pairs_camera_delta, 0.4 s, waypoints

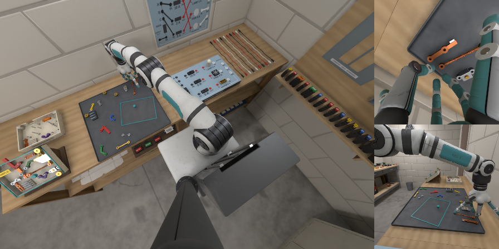R -431 -366 961, -3 30 95, -94 32 -13, 24, tips 0 -20 147, 112 -36 129, 12 17 147, -12 16 147, -113 -37 129. Base. Camera 824, 0 -36 -93

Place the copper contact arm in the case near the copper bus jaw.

position x=+24 y=+10 z=+7 rotation rx=+0.0 ry=+0.2 rz=+0.4 grip=-1 thumb thumb_x=+0 thumb_y=+1 thumb_z=+0 index index_x=+0 index_y=+0 index_z=+0 middle middle_x=+0 middle_y=+0 middle_z=+0 ring ring_x=+0 ring_y=+0 ring_z=+0 little little_x=+1 little_y=+0 little_z=+0 | base forward=+0 left=+0 turn_left=+0.0
